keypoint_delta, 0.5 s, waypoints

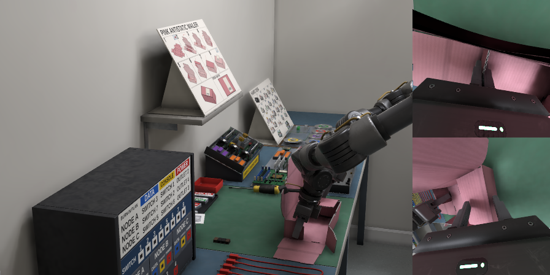R 383 736 1880, -45 84 -29, 35 46 81, 51. L 275 790 1704, -26 96 10, 35 0 94, 2. Base. Camera 814, 0 27 96, 100 1 0

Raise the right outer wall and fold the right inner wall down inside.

R497503499501500501501500501 L498509499500500497503500505 B500500500
